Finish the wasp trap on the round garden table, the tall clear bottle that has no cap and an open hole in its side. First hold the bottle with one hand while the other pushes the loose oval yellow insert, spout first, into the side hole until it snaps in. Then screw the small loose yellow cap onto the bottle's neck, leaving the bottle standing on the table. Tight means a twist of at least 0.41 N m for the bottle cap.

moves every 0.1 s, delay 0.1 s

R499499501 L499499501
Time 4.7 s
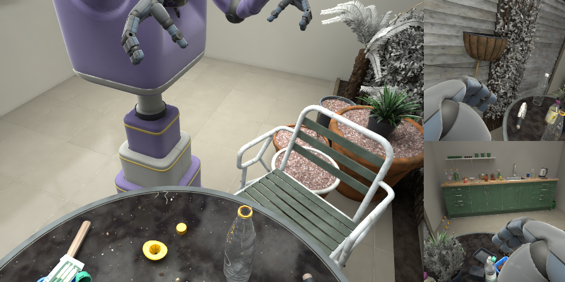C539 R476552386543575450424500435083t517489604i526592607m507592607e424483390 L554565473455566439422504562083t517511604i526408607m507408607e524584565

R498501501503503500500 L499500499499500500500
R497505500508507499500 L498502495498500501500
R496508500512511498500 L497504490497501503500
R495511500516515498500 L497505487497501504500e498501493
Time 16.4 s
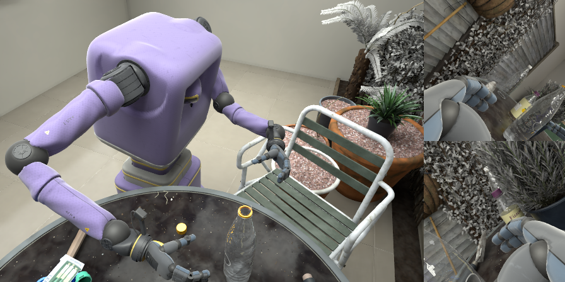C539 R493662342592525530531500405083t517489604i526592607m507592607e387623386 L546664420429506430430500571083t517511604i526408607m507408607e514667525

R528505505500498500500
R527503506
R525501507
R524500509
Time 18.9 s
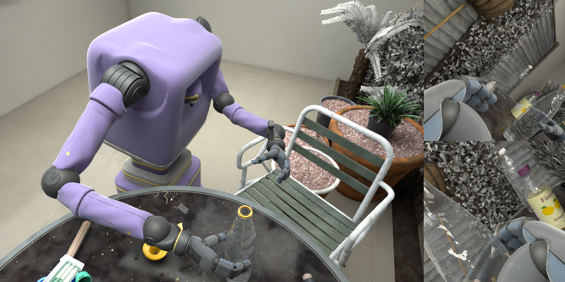C539 R516664348592525532533501405072t517497606i526584607m507584607e401643386 L546664420429506430430500571083t517511604i526408607m507408607e514667525

Rt500499500i500499500m500495500
Rt500503500i500499500m500499500
Rt500510501i500496500m500498500
Rt500517501i500492500m500496500
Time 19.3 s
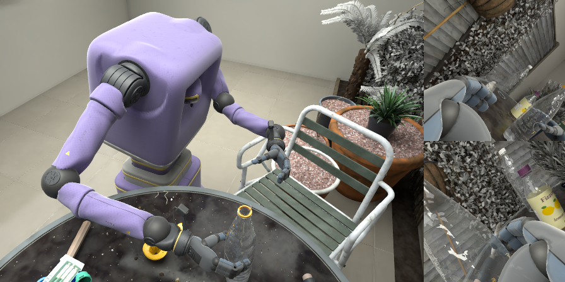C539 R516664348592525532533500405070t517497605i526582606m507582606e401643386 L546664420429506430430500571083t517511604i526408607m507408607e514667525

Rt501518501i500489500m500494500
hold
Rt501516500i500487500m500493500
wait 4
R500498502
hold
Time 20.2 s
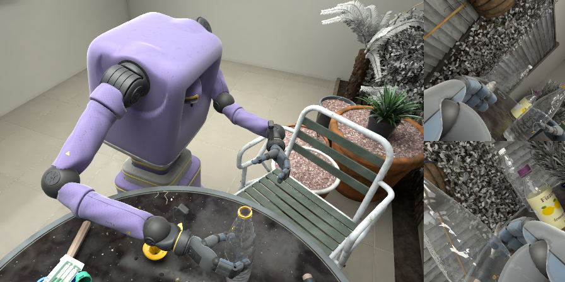C539 R516664348592525532533500405065t517501606i526581607m507581607e401643386 L546664420429506430430500571083t517511604i526408607m507408607e514667525

hold
R499491502 L492503494e501498497
R499485504499499500500 L485508487e501497495
R501484513499497500500 L483510484e501495493
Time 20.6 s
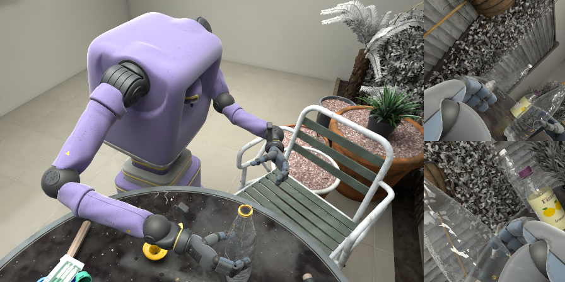C539 R516662348592525532533500405065t517501606i526581607m507581607e401643386 L544666418429506430430500571083t517511604i526408607m507408607e514667525

R502485524500494500500 L484509485499500500500e501495492
R503490533500491499500 L490505492
R504496539500489499500 L496501498
R504498541500489500500
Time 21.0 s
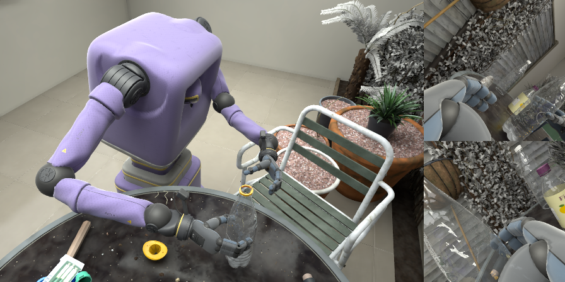C539 R517658359588524541542500409065t517501606i526581607m507581607e399640385 L538669413429506430430500571083t517511604i526408607m507408607e514666522

R504498541500489500500
R504498542500489500500
R504498541500489500500
R504498541500489500500
